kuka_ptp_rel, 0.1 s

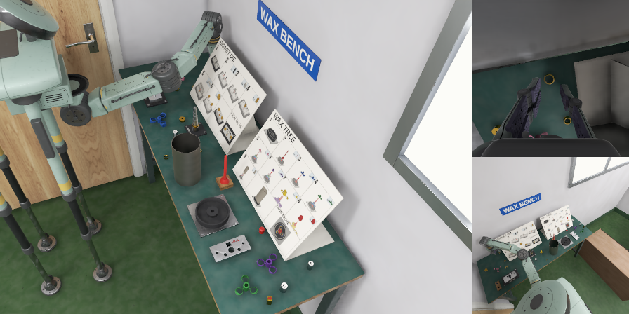R joints 11 103 -85 57 94 -99 56, 864 192 67, 9 -2 -100, -17 -99 1, 36. Torso joints 572. Base. Camera 288 -1300 1163, 30 62 -73, 92 -38 5

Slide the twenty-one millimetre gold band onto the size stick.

PTP_REL {A1 -0.15, A2 -0.29, A3 -0.11, A4 -0.23, A5 -0.22, A6 0.20, A7 -0.12}
